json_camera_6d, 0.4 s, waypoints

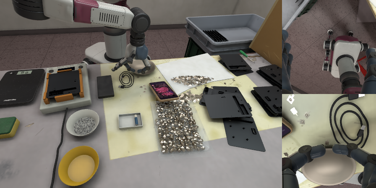R -22 -100 722, -5 70 71, -97 -20 13, 10, tips 0 -15 129, 23 102 130, 0 13 131, -23 99 132. L 331 -586 820, -4 70 72, -57 57 -59, 126, tips 0 76 145, 23 -74 147, 0 -74 147, -23 -74 147. Camera 489, 4 -70 -72
{"right": {"position": [-0.022, -0.100, 0.722], "rotation": [-0.233, 0.684, -0.692, -0.971, -0.202, 0.128], "gripper": 0.010, "thumb": [0.000, -0.015, 0.129], "index": [0.023, 0.102, 0.130], "middle": [0.000, 0.013, 0.131], "ring": [-0.023, 0.099, 0.132]}, "left": {"position": [0.331, -0.586, 0.820], "rotation": [0.823, 0.427, -0.375, -0.567, 0.575, -0.590], "gripper": 0.126, "thumb": [0.000, 0.076, 0.145], "index": [0.023, -0.074, 0.147], "middle": [0.000, -0.074, 0.147], "ring": [-0.023, -0.074, 0.147]}}

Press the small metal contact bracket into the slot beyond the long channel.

{"right": {"position": [-0.017, -0.092, 0.742], "rotation": [-0.322, 0.669, -0.669, -0.945, -0.270, 0.185], "gripper": 0.010, "thumb": [0.000, -0.014, 0.129], "index": [0.023, 0.103, 0.129], "middle": [0.000, 0.012, 0.131], "ring": [-0.023, 0.103, 0.129]}, "left": {"position": [0.331, -0.586, 0.821], "rotation": [0.823, 0.427, -0.375, -0.567, 0.574, -0.590], "gripper": 0.126, "thumb": [0.000, 0.076, 0.145], "index": [0.023, -0.074, 0.147], "middle": [0.000, -0.074, 0.147], "ring": [-0.023, -0.074, 0.147]}}
